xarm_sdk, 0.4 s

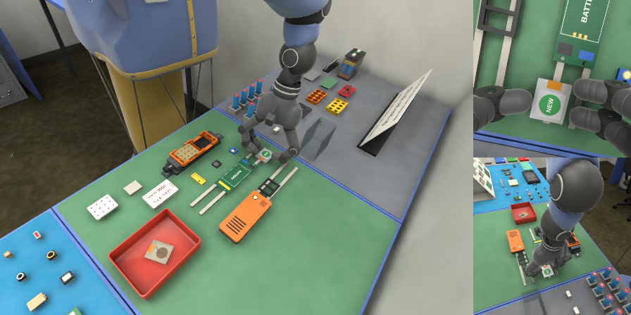R 626 -27 823, 5 -20 -98, -94 -33 2, 37, tips 0 -31 158, 15 29 160, -15 29 160. Camera 908 -416 1325, -47 47 -75, 64 76 8
arm.set_servo_cartesian([626.3, -27.2, 822.8, 178.9, -12.1, -70.5])
arm.set_gripper_position(205)
arm.move_thumb(0.0, -30.5, 158.3)
arm.move_index(15.2, 28.9, 160.2)
arm.move_middle(-15.2, 28.6, 159.7)

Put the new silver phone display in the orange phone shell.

arm.set_servo_cartesian([627.4, -27.7, 819.1, 179.0, -12.5, -70.5])
arm.set_gripper_position(203)
arm.move_thumb(0.0, -29.9, 158.4)
arm.move_index(15.2, 28.5, 160.0)
arm.move_middle(-15.2, 28.7, 159.6)
